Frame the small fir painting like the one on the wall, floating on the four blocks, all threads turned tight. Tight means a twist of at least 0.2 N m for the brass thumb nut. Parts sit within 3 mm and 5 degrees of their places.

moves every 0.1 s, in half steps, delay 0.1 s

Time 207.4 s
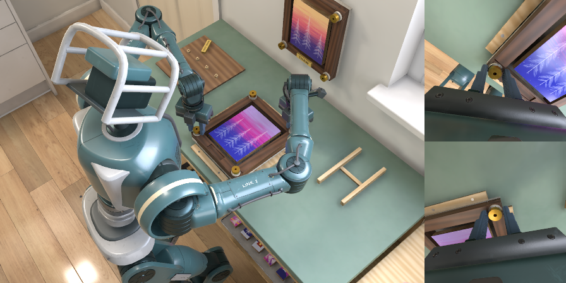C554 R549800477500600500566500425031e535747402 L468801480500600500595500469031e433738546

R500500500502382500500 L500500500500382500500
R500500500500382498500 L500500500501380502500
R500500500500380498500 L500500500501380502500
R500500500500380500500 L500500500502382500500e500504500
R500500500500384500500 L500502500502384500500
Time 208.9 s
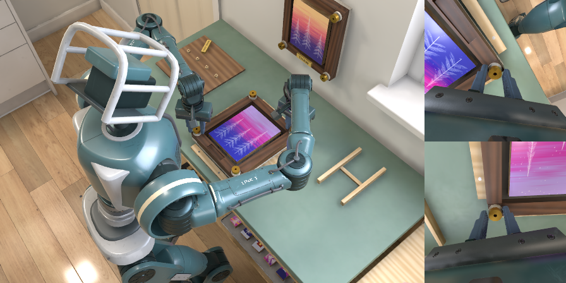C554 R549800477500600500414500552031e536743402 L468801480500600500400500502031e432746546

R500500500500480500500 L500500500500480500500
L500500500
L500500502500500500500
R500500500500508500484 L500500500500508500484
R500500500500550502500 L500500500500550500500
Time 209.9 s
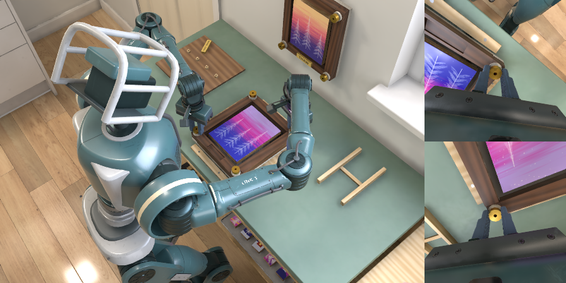C554 R549800477500600500462500593023e535743402 L468801480500600500421500561023e432744546

R500500500500618502500 L500500500498620500500
R500500500500620502500 L500500500498618500500
R500500500500620502500 L500500500498618500500e500486502
R500500500500618502500 L500500500496618499500
R500500500498618501500e497510503 L500500500496620499500
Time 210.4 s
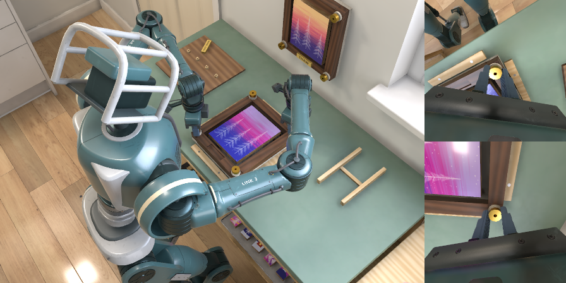C554 R549800477500600500567500574023e535744402 L468801480500600501520499598023e433741546

R500500500498616501500 L500500500498616500500
R500500500500620502500 L500500500498618500500
R500500500500620502500 L500500500498618500500e500488500
R500500500500620502500 L500500500498620500500
R500500500500618502500 L500500500498620500500
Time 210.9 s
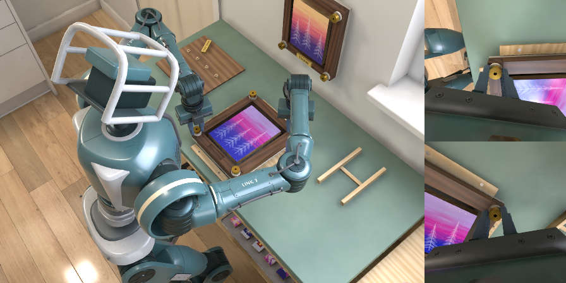C554 R549800477501600500596499472023e535746402 L468801480500600500597500524023e433739547

R500500500500618502500 L500500500498618500500
R500500500500620502500 L500500500498618500500e502490500
R500500500500618502500 L500500500498618500500
R500500500501618502500 L500500500498620500500
R500500500501618502500 L500500500498618500500e500492498
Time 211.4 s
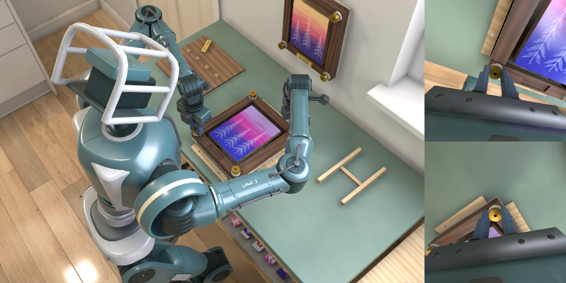C554 R549800477500600500516500401023e535748403 L468801480500600500564500423023e434737546

R500500500500620502500 L500500500498620500500
R500500500500618502500 L500500500498618500500
R500500500500616502500 L500500498496616499500e498490500
R500500500500614502500 L500500498496614501500
R500500500500602502500 L500500498498600501500
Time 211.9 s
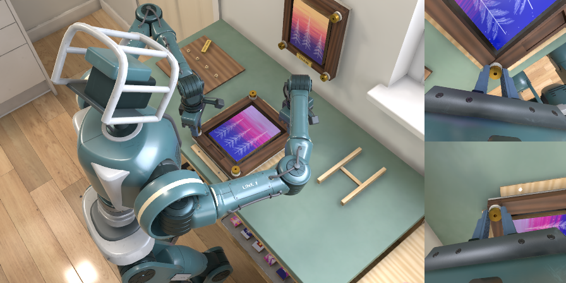C554 R549801477500600500419500442023e535750402 L468801480500600501459501409023e434735546

R500500500500562502500 L500500498498560501500
R500500500500522502500 L500500498498520501500
hold
hold
R500500500500450500510 L500500498498450500510
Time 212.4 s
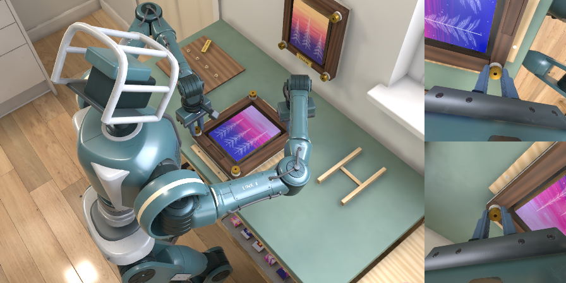C554 R549801477501600500401501487023e534751402 L468801480500600501422501438023e434734546

R500500500500400500508 L500500498498400500508
R500500500500384500500 L500500500500382502500e498504501
R500500500500382500500 L500500500500382502500
R500500500500382500500 L500500500501382502500
R500500500500382500500 L500500502502382500500
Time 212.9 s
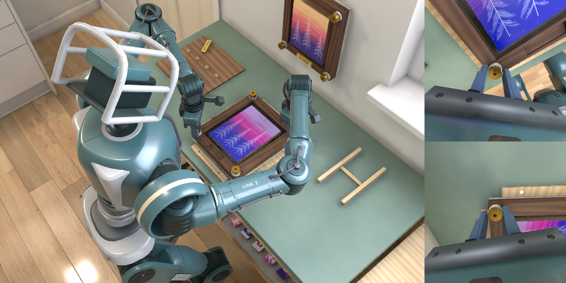C554 R549801477500600500451500413031e535749402 L468801480500600500502500400031e434736546

R500500500500380500500 L500502500502382500500
R498500500500380500500 L500500500502382500500e502502500
R500500500500382498500 L500500500502382500500
R500500500502384499500 L500500500500382500500
R500500500502384500500 L500500500500382500500
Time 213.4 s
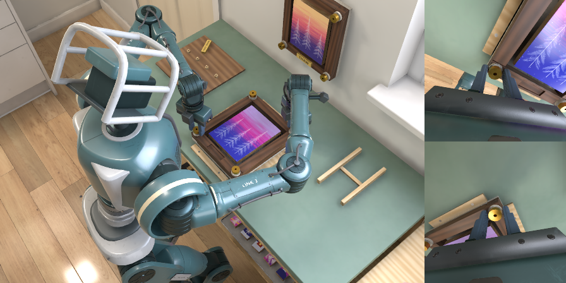C554 R549801477500600500557500418031e535747402 L468801480500600500591500459031e433738547

R500500500500380500500 L500500500501382502500
R500500500500382498500 L500500500501384502500
R500500500500382498500 L500500500502380500500e500504500
R500500500500382500500e500498502 L500500500502380500500
R500500500500382500500 L498502500500382500500
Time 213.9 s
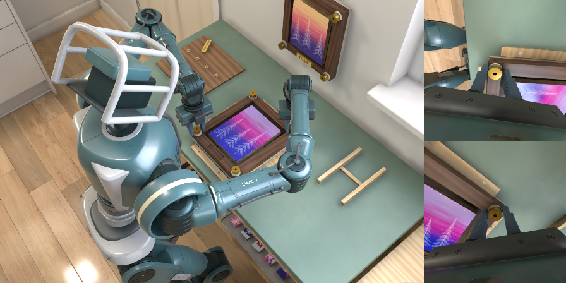C554 R549801476500600500600500505031e535745402 L468801480500600500583500556031e433740547

R498502500500382500500 L500500500500382500500
R500500500502382500500 L500498500502382500500e500500502
R500500500502384500500 L500500500502384500500
R500500500500382498500 L500500500502382500500
R500500500500382498500 L500500500502382500500
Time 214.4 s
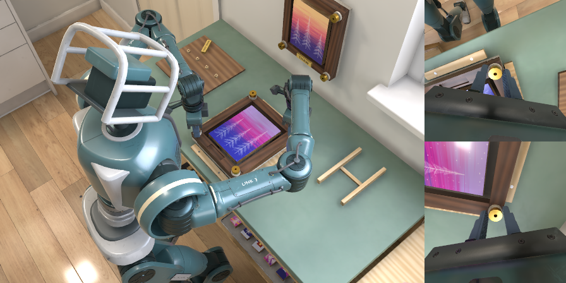C554 R549801476500600500528500596031e536745402 L468801480500600500475500597031e433742547

R500500500500382500500 L500502500500384500500
R500500500500380500500 L500500500500382500500
R500500502500388500500 L500500502502384500500e498506501
R500500500500410500500 L500500500502390500500
R500500500500438500500 L500500500500404500500
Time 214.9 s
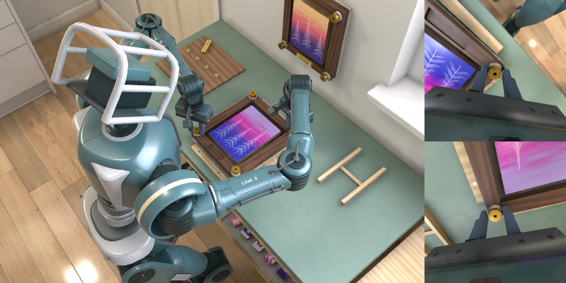C554 R549801477500600500429500570031e535744402 L468801480500600500402500520031e432745546

R500500500500468500500 L500500500500442500500
hold
hold
hold
R500500500500546500484 L500500500500550500484
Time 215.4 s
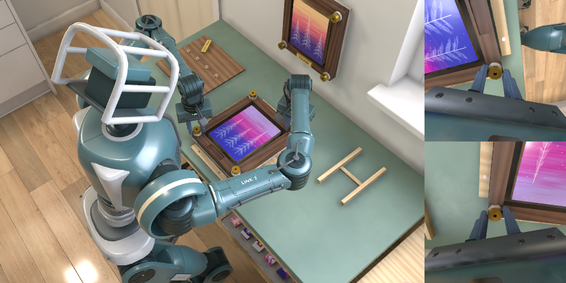C554 R549801477500600500416500554031e535743403 L468801480500600500401500485031e432746546

R500500500500590500500 L500500500498600500500e502486499
R500500498500604500500 L500500500498616500500
R498500500500606500500 L500500500498618500500
R498500500500606502500 L500500500498618500500
R500500500500606502500 L500500500498618500500e502490499
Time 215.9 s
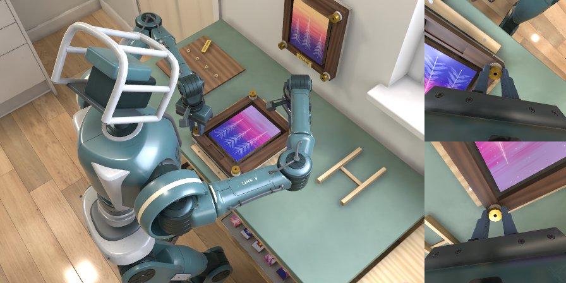C554 R549801477500600500473500596024e536744402 L468801480500600500421500562024e432744547

R500500500500608502500 L500500500498620500500
R500500500500608502500 L500500500498620500500
R500500500498608501500 L500500500498620500500e500490502
R500500500498608501500 L500500500498618500500
R500500500500608502500 L500500500498618500500
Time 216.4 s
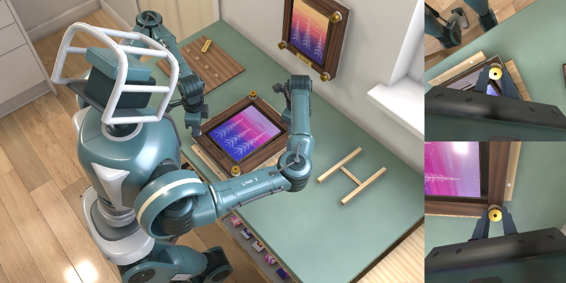C554 R549801477500600500567500574024e535745402 L468801480500600501521500598023e433742546

R500500500500608502500 L500500500498618500500e497490503
R500500500500608502500 L500500500498620501500
R500500500500606502500 L500498500498618501500
R500500500500608502500 L500498500498618500500e500488500
R500500500500610502500 L500498500498620500500
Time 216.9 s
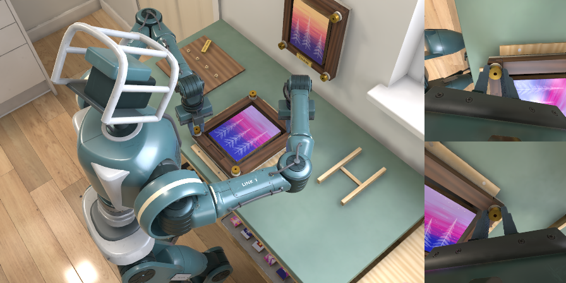C554 R549801477500600501599500484025e535746402 L468802480500600500597500524023e433740547

R500500500498608501500e496512499 L500498500498620500500
R500500500498606501500 L500500500498620500500
R500500500500608500500 L500500500498620500500e502490500
R500500500500602500500 L502500500498618500500
R500500500500576500500 L500500498499612498500
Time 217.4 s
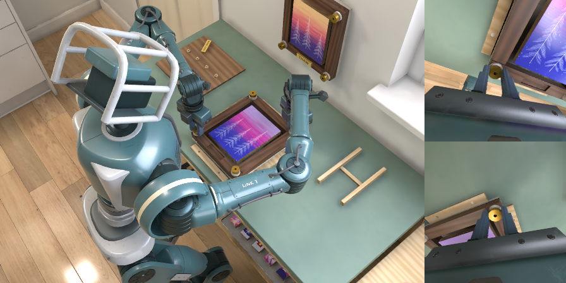C554 R549801477500600500537500407025e535748402 L468801480499600500564500423025e433737547

R500500500500546500500 L500500498499598498500
R500500500500524500500 L500500498500560500500e504492499
L502500499500522500500
hold
hold
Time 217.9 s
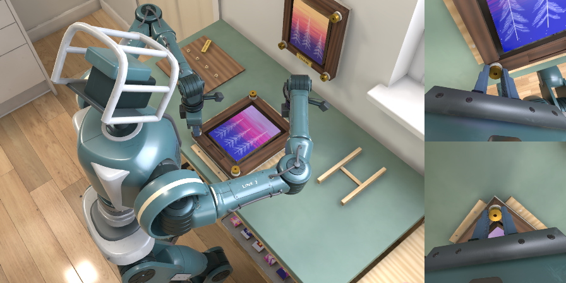C554 R549801477500600500499500400024e535749402 L468801480499600500502500400024e434736546

R500500500500544502500 L500500498498544500500
R500500500500586502500 L500500498498586500500
R500500500500602500500 L500500498498602500500e502494499
R500500500500598500500 L500500498498598500500
R500500500500572500500 L499500498498574500500
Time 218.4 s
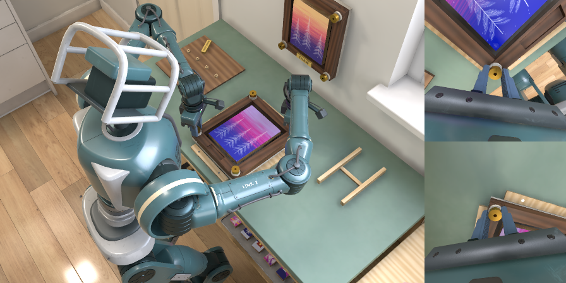C554 R549801477500600500451500413024e535749402 L468801480499600500454500411025e434735546

R500500500500542500500 L498500500498544500500
R500500500500522500500 L498500500498524500500
R500500500500510500500
hold
L500500498500502500500
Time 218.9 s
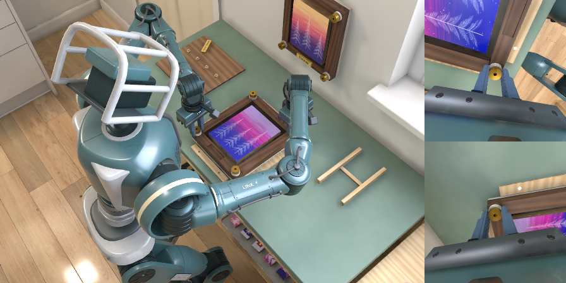C554 R549801477500600500423500437025e535750402 L468801480500600500424500435024e434735546

hold
hold
R500500500500502500510 L500500498500502500510
R500500500500502500507 L500500498500502500507
hold
hold
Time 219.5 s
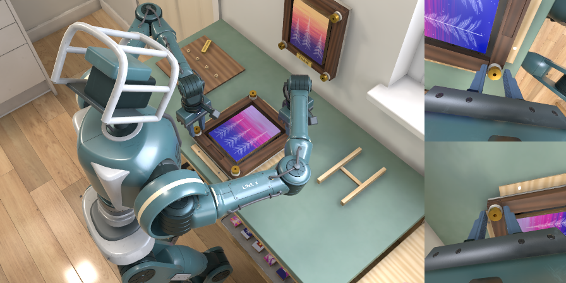C554 R549801477500600500422500437032e535750402 L468801480500600500424500435031e434735546

R500496500 L500496502
R501478496 L500480502
R501462488 L499464510500494500500
R500466452 L502472540500478500500e453478513
R497478413 L504488573500462500500
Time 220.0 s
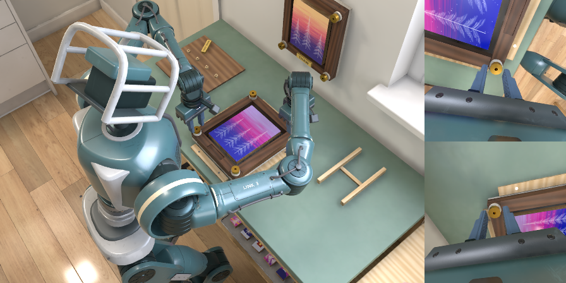C554 R548795474500600500422500437032e535748401 L468796482500600500426500433031e432733547

R496486386 L506498598500448500500
R495486375 L506500613500440500500
R496486371 L506500621500436500500
R496488371 L506500621500436500500
R496486369 L506500621501436502500
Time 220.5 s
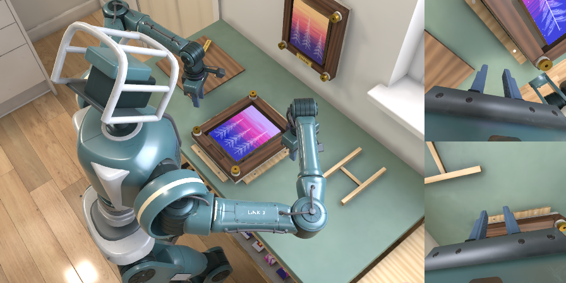C554 R548791442501600501422501437032e541748371 L470796511500600499471499404031e408733551

R496486371 L507500619501436502500
R496486371 L509500620502436500500
R496486371 L508500622502436500500
R497486375 L508500622502436500500e494496499
R496488386 L508502622502436500500e504496501
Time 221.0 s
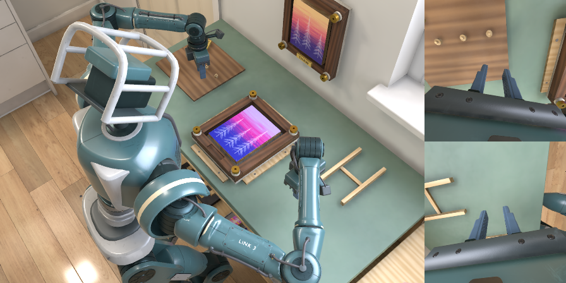C554 R546787407500600501422501437032e532745337 L472796545499600499532499405031e397735550

R497492413 L509500620502438500500e516498502
R498494442 L509500620500438500500e528498503
R499496471 L511502620500436500500e542500505
L511504618502438500500e549500502
L510516599502450500500e551502501
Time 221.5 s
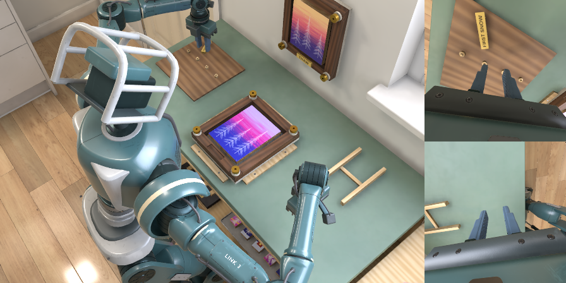C554 R546785390500600501422501437032e520741319 L474796578500600499580500440031e403734550

L510530575502460500500
L508540543502478500500
L506542516502492500500
L504526501
hold
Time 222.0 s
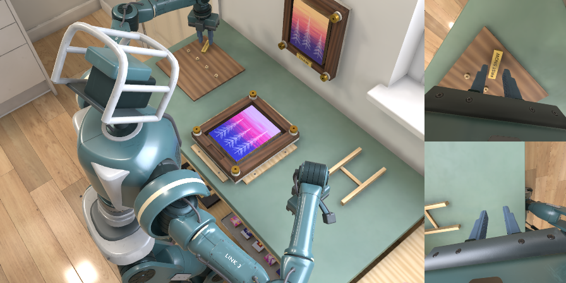C554 R546785390500600501422500437032e520741320 L475805592499600499593500462031e414737551

hold
hold
L500510502
L499518506
L499522504
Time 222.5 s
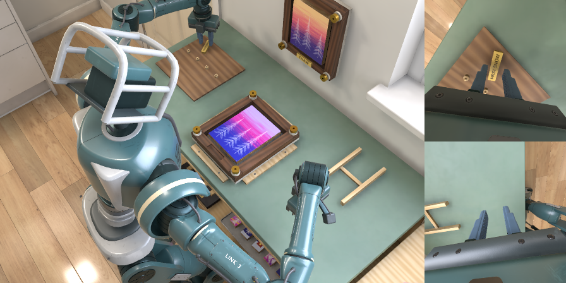C554 R546785390500600501422500437032e520741320 L475806592499600500592500462031e414737551

L502518500500500498500
L502510500
hold
hold
hold
L500500500500500500478
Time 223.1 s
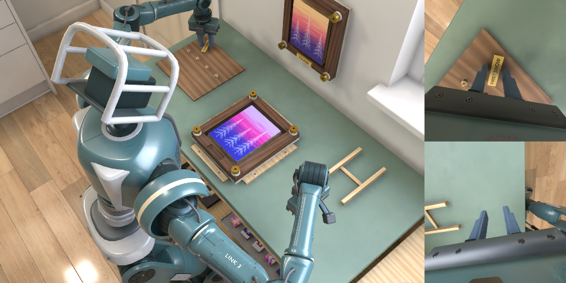C554 R546785390500600501422500437032e520741320 L475809593500600500592500462031e414739550

hold
hold
hold
hold
hold
L500488498
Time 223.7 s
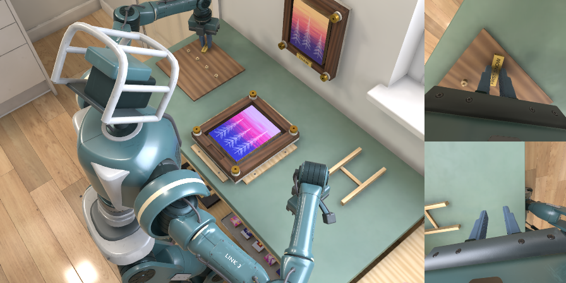C554 R546785390500600501422500437032e520741320 L475809593500600500592500462017e414739550

L500464498
L501444488500506500500
L502434468500516500500
L504446435500530500500
L507472401500544500500e461486500
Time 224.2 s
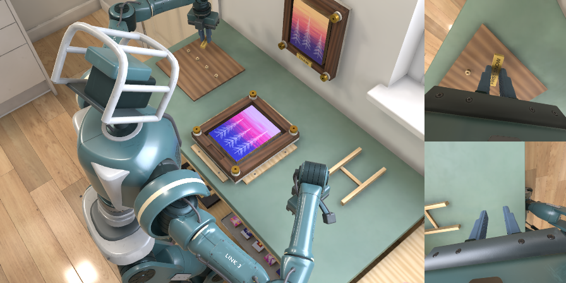C554 R546785390500600501422500437032e520741320 L476799589500600500590500457017e411735551

L508492380500554502500e466488497
L508500372500558502500
L508502370498558500500
L510500371498560500500
L510502371498560500500
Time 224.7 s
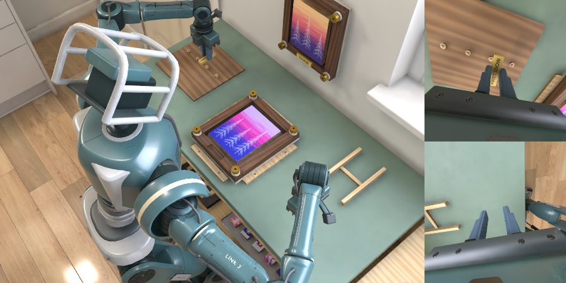C554 R546785390500600501422500437032e520742320 L478795558500600501559501419017e402733550

L510502371498558501500e522490502
L510502371498558501500
L510500372498560500500
L510500372498560500500
L510502371500558500500
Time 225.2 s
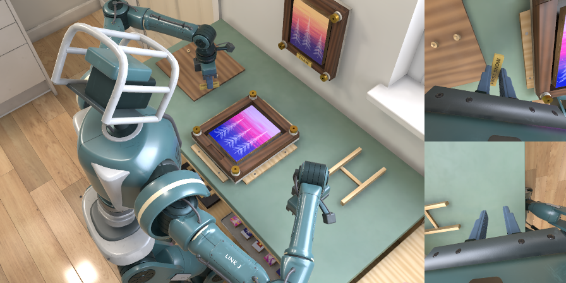C554 R546785390500600501422500437032e520742320 L480795523500600500506500400017e410732551

L510502371500558500500
L510500371498560501500e600492480
L509500374498558501500e604488471
L509500374498558500500e613490454
L509500374498556500500
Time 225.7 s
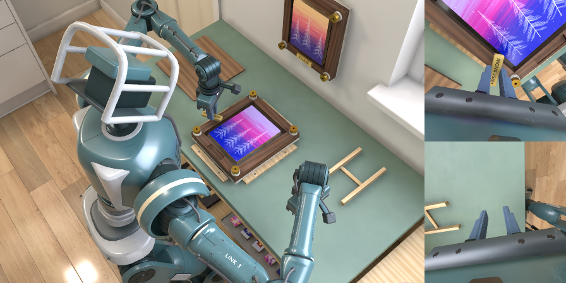C554 R546785390500600500422500437032e520741320 L482795487499600500452500412017e435730546

L511500383498552500500
R500500500 L508510411500542500500
L505524450500524500500
L502528478498510500500
R500500500
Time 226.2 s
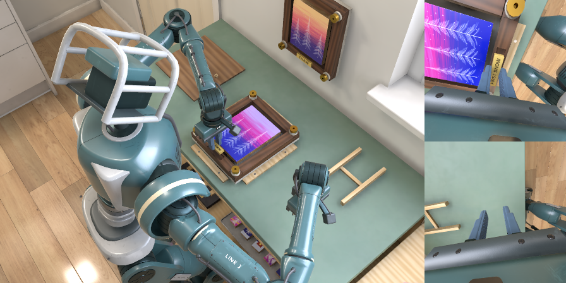C554 R546785390500600501422500437032e520741320 L484798460499600501420500440017e460731531

hold
L500500500
hold
L500504500
L500512500
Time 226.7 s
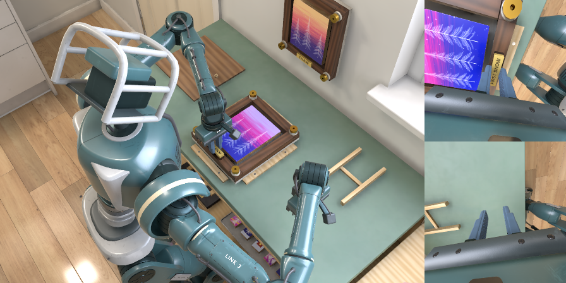C554 R546785390500600501422500437032e520741320 L484800459500600500419500441017e460733530

L500516498
L500514498
L502508500
hold
hold
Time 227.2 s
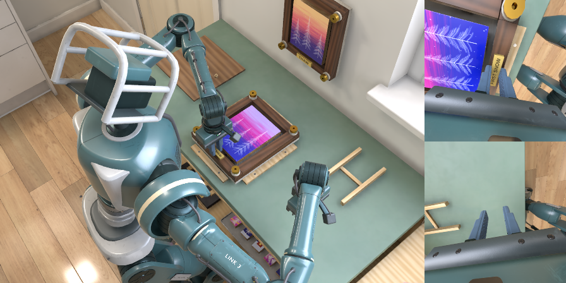C554 R546785390500600501422500437032e520741320 L484803459500600500419500441017e461734530

L500504502
L500508500
hold
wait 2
L500506502500500500510
L500506502500500500509
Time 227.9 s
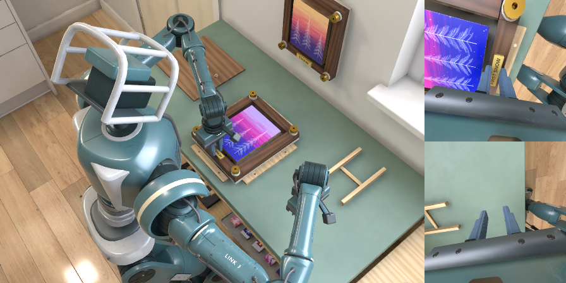C554 R546785390500600501422500437032e520741320 L484803459500600500419500441017e461735530

hold
L500502500
L498492500
L498472501
L496458517500492500500
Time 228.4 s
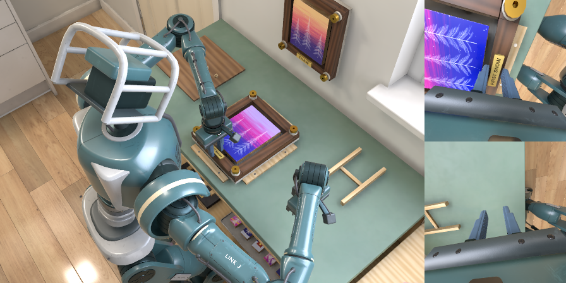C554 R546785390500600501422500437032e520741320 L484802459500600500419500441026e460734531

L491460543500478500500
L482470572500464500500e430478548
L476478595500452500500e402484560
L472482611500446500500e379490562
L469484614500444500500
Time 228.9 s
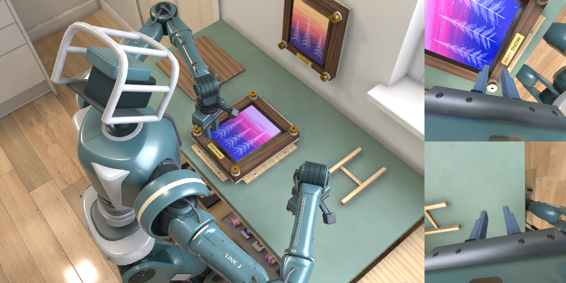C554 R546785390500600501422500437032e520741319 L480793477500600500441500419026e438729544

L469484616502442500500
L471482616501442502500
L472482617500444502500
L472484619502444500500
L471484612502444500500
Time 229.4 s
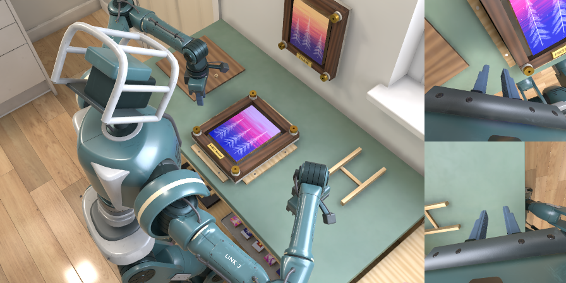C554 R546785390500600501422500437032e520741319 L472788510500600499492499400026e404731550

L473484605502448500500
L477488589502456500500
L484492562500470500500
L493494535500484500500
L498498514502494500500
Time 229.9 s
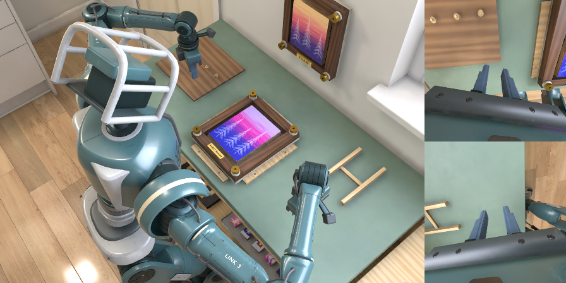C554 R546785390500600501422500437032e520741319 L466785532500600499530499405026e392733549

hold
hold
L500500498
hold
hold
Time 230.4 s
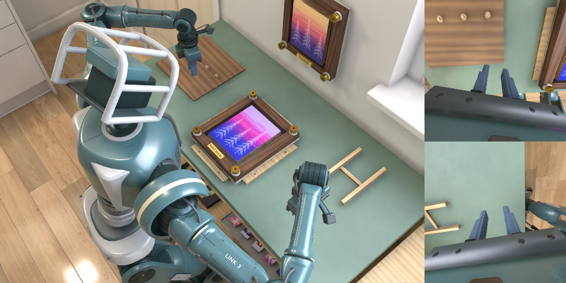C554 R546785390500600501422500437032e520741319 L466785534500600500533500406026e391733549

hold
hold
hold
hold
hold
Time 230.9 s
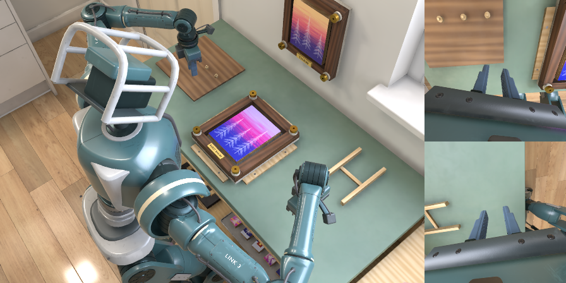C554 R546785390500600501422500437032e520741320 L466785534500600500533500405026e391733549

hold
hold
hold
hold
hold
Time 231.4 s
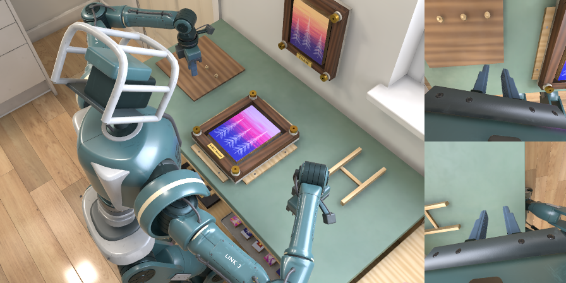C554 R546785390500600501422500437032e520741320 L466785534500600500533500405026e391733549

done
